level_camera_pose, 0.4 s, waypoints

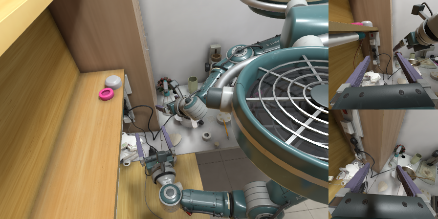R -55 565 607, -42 53 74, 87 0 50, 80. L -112 539 431, -28 0 96, 96 0 28, 80. Camera 852, -9 70 71, 99 12 0
R486641402458553574587500550080 L472635358472500596596500528080

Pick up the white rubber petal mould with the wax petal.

R486666401 L472659358
